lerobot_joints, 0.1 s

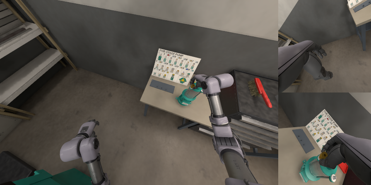R joints 20 37 100 33 -81 9, 555 -472 1051, -1 -1 -100, 100 -6 -1, 21, tips 15 27 125, 22 64 125, 5 63 125, -11 40 66, -27 37 59. L joints -15 -8 140 -6 -88 -8, 346 262 984, -1 5 -100, -100 2 1, 60, tips 15 -10 125, 24 -84 126, 5 -84 125, -14 -85 122, -36 -84 109. Torso joints 547. Base. Camera 225 -9 1643, 48 -7 -87, -14 -99 0
{"right_j1.pos": 19.7, "right_j2.pos": 36.7, "right_j3.pos": 99.5, "right_j4.pos": 32.7, "right_j5.pos": -81.0, "right_j6.pos": 8.5, "right_grip.pos": 22, "right_thumb_x.pos": 14.7, "right_thumb_y.pos": 27.1, "right_thumb_z.pos": 124.7, "right_index_x.pos": 22.0, "right_index_y.pos": 63.9, "right_index_z.pos": 125.3, "right_middle_x.pos": 5.0, "right_middle_y.pos": 63.3, "right_middle_z.pos": 125.1, "right_ring_x.pos": -11.3, "right_ring_y.pos": 40.3, "right_ring_z.pos": 65.9, "right_little_x.pos": -27.0, "right_little_y.pos": 37.2, "right_little_z.pos": 59.1, "left_j1.pos": -14.9, "left_j2.pos": -7.5, "left_j3.pos": 140.0, "left_j4.pos": -6.5, "left_j5.pos": -88.4, "left_j6.pos": -8.5, "left_grip.pos": 62, "left_thumb_x.pos": 15.2, "left_thumb_y.pos": -9.7, "left_thumb_z.pos": 124.7, "left_index_x.pos": 23.9, "left_index_y.pos": -84.2, "left_index_z.pos": 125.8, "left_middle_x.pos": 5.0, "left_middle_y.pos": -84.2, "left_middle_z.pos": 125.1, "left_ring_x.pos": -14.2, "left_ring_y.pos": -84.8, "left_ring_z.pos": 121.6, "left_little_x.pos": -35.9, "left_little_y.pos": -84.3, "left_little_z.pos": 109.4, "t1.pos": 547.3, "forward.pos": 0.0, "left.pos": 0.0, "turn_left.pos": 0.0}

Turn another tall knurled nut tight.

{"right_j1.pos": 19.7, "right_j2.pos": 39.0, "right_j3.pos": 98.7, "right_j4.pos": 39.5, "right_j5.pos": -79.6, "right_j6.pos": 3.4, "right_grip.pos": 3, "right_thumb_x.pos": 16.7, "right_thumb_y.pos": 51.1, "right_thumb_z.pos": 116.7, "right_index_x.pos": 21.0, "right_index_y.pos": 54.9, "right_index_z.pos": 122.3, "right_middle_x.pos": 5.0, "right_middle_y.pos": 55.3, "right_middle_z.pos": 121.1, "right_ring_x.pos": -11.3, "right_ring_y.pos": 40.3, "right_ring_z.pos": 63.9, "right_little_x.pos": -27.0, "right_little_y.pos": 38.2, "right_little_z.pos": 57.1, "left_j1.pos": -14.9, "left_j2.pos": -7.3, "left_j3.pos": 140.0, "left_j4.pos": -6.5, "left_j5.pos": -88.4, "left_j6.pos": -8.4, "left_grip.pos": 62, "left_thumb_x.pos": 15.3, "left_thumb_y.pos": -9.4, "left_thumb_z.pos": 124.7, "left_index_x.pos": 23.6, "left_index_y.pos": -84.4, "left_index_z.pos": 125.8, "left_middle_x.pos": 5.0, "left_middle_y.pos": -84.2, "left_middle_z.pos": 125.1, "left_ring_x.pos": -14.4, "left_ring_y.pos": -84.6, "left_ring_z.pos": 121.6, "left_little_x.pos": -35.5, "left_little_y.pos": -84.4, "left_little_z.pos": 109.4, "t1.pos": 547.3, "forward.pos": 0.1, "left.pos": 0.0, "turn_left.pos": 0.0}
